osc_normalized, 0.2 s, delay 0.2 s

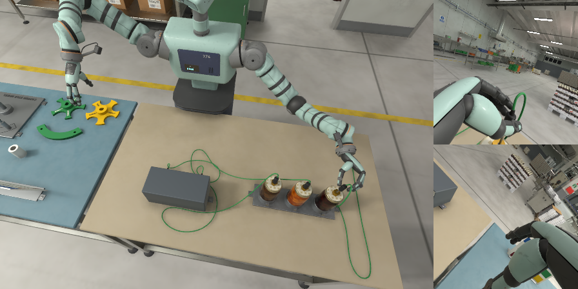R 420 -359 317, 0 0 -100, 100 0 0, 81, tips 13 -10 103, 18 89 104, 3 90 105. L 571 600 214, 84 -41 -36, -48 -86 -16, 19, tips 12 -21 105, 18 -53 106, 3 -52 105. Base. Camera 936 216 916, -54 -8 -84, -17 99 1

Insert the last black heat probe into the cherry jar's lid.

[0.000, 0.000, 0.000, 0.000, 0.000, 0.000, -1.00, 0.000, 0.000, 0.000, 0.000, 0.000, 0.000, 0.000, 0.000, 0.000, 0.001, -0.003, 0.021, 0.164, 0.260, 0.038, 0.46, 0.000, 0.000, 0.000, 0.000, 0.000, 0.000, 0.000, 0.000, 0.000, 0.000, 0.000, 0.000]
